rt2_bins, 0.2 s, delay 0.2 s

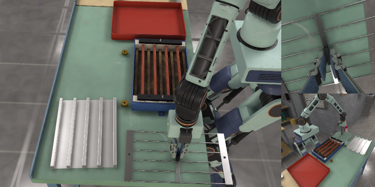R 330 418 23, 0 0 -100, -100 -1 0, 11. Base. Camera 476 982 941, -2 -66 -75, -100 -2 4

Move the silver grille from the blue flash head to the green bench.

0 128 128 127 128 127 128 205 128 128 128
